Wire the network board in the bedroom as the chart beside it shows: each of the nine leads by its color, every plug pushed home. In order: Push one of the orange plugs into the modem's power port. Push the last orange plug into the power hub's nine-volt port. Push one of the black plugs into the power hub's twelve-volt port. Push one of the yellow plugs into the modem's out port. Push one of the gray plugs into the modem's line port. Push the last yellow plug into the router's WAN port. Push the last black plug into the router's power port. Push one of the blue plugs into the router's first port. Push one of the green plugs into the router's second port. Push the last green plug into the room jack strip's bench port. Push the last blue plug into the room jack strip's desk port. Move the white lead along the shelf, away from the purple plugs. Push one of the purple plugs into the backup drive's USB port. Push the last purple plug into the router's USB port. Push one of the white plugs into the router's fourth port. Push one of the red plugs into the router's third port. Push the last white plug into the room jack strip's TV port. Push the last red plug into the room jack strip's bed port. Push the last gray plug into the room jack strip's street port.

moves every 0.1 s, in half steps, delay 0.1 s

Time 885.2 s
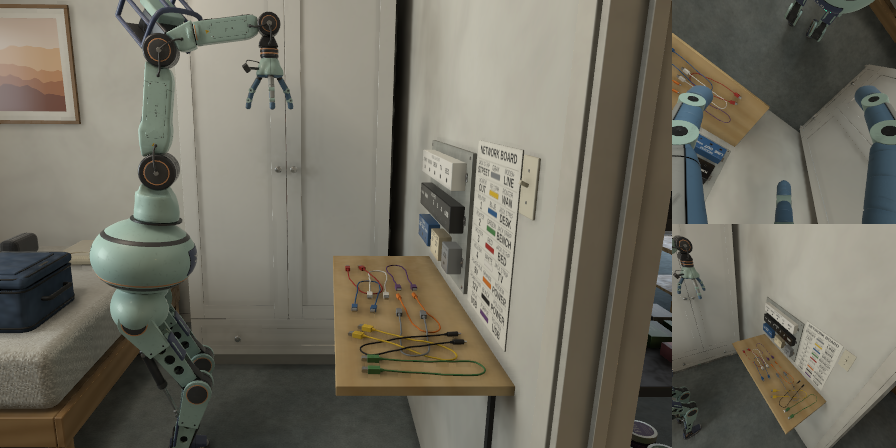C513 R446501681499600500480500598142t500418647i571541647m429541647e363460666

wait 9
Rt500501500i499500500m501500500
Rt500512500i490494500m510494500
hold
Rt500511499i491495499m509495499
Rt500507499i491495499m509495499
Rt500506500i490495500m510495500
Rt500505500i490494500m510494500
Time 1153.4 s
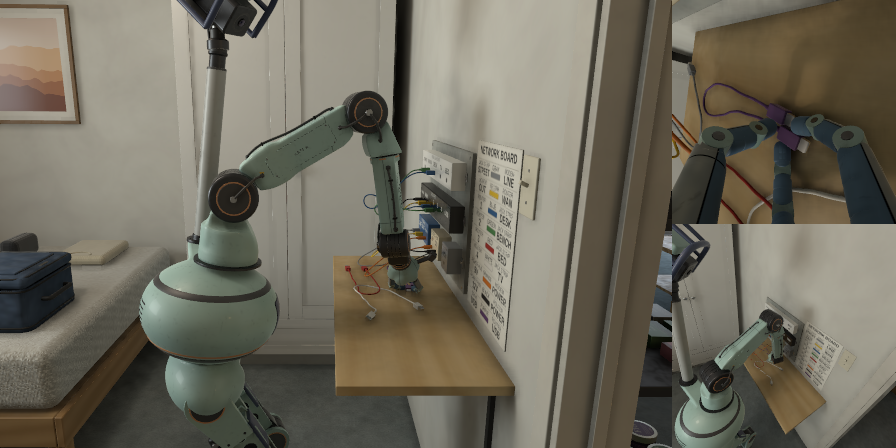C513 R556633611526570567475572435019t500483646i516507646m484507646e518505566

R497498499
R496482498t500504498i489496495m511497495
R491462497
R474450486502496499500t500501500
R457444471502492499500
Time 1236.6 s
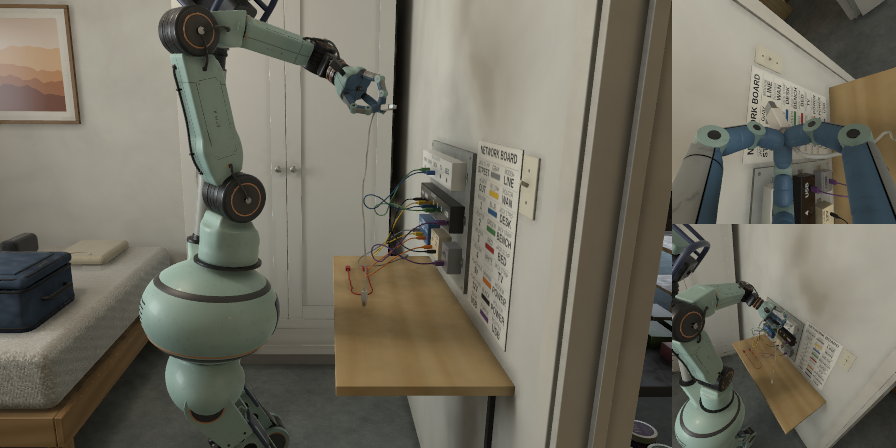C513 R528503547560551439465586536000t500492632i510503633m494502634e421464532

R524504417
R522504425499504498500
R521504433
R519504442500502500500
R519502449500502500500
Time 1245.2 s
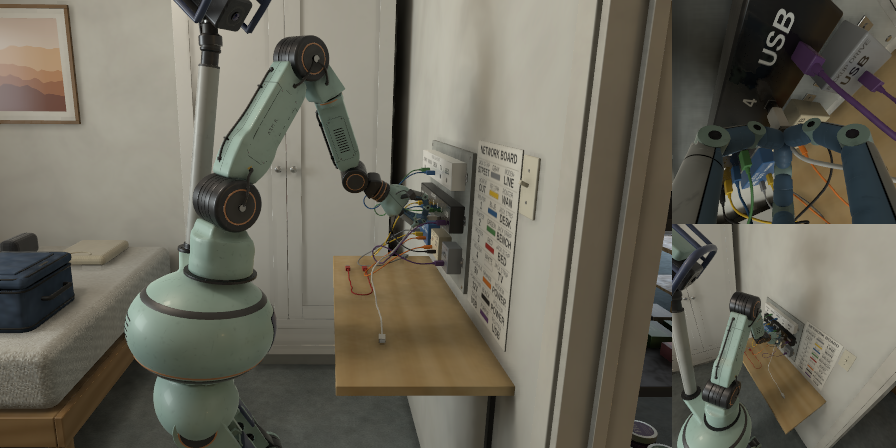C513 R565580606583551523447585503000t500492633i509503633m494502635e480475557

Rt500509493i485494489m517491486
hold
Rt500510493i484494488m517491485
R503500501t500512491i482492485m520490482
R504500499t500509493i485494489m517491486
R507500500t500510492i483493487m518490484
R512500499t500512491i482492485m520490482
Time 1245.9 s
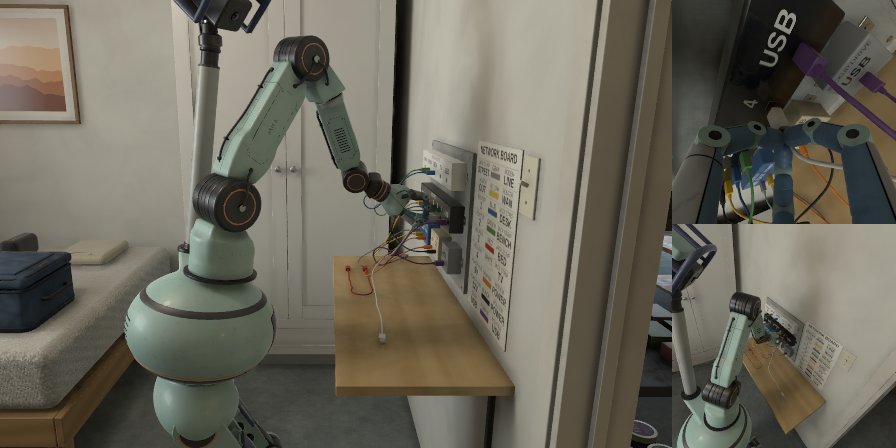C513 R566580606583551523447585503000t500492633i509503633m494502635e480475557

R514498500t500513490i480491483m521489480
R516500499
R517498501
R520498501
R522500500
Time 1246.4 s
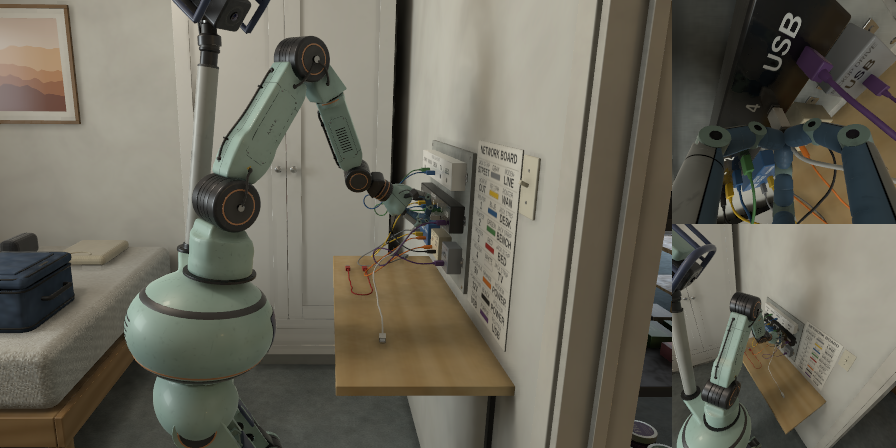C513 R567579606583551523447585502000t500492633i509503633m494503635e481475557

R519502500
hold
hold
hold
hold
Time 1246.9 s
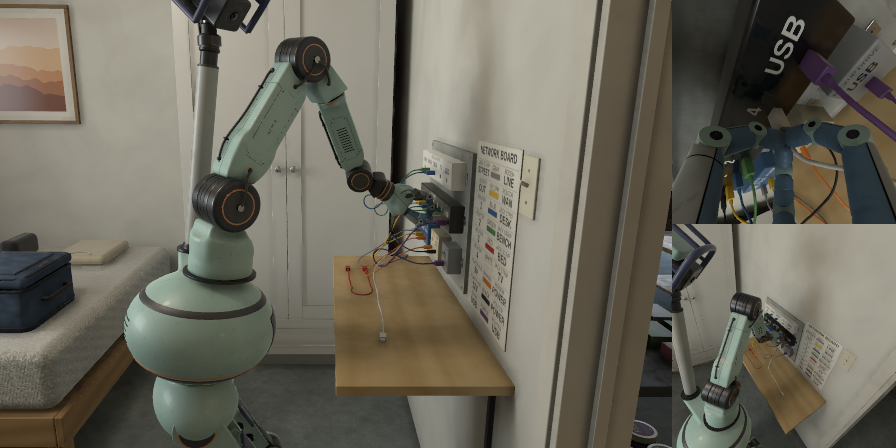C513 R568579606583551523447585502000t500493632i509504633m494503635e481475557

hold
R506500501
R497502499
R493504500
R490502499t500511491i482492485m520489482
Rt500510492i484493487m518490484
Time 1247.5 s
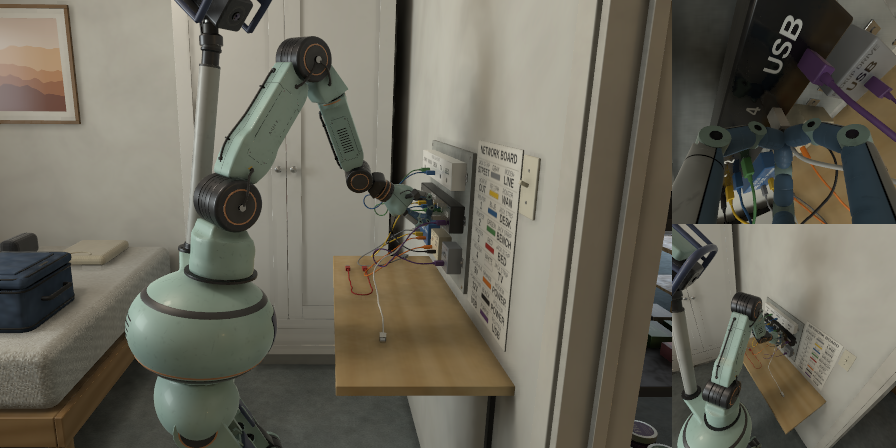C513 R568579606583550523448585503000t500492633i509503634m494502635e481475557

Rt500512491i482492485m520489482
Rt500513490i481492484m521489480
Rt500514489i480491483m522488479
Rm522489479
Rt500508492i487495488m514493485
Rt500495498i500503495m499502493
Rt500487499i509508498m488508497
Rt500487501i511510500m485510498
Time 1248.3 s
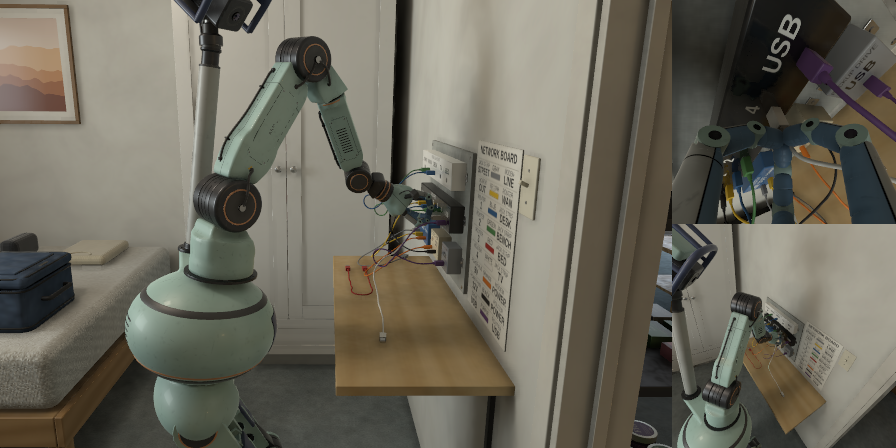C513 R568580606583550523448585503000t500491632i509502633m494502634e481475557

R496500501t500491501i511509502m486510501
Ri505504501m493504501
Rm499501501
Ri499499500
R497500499
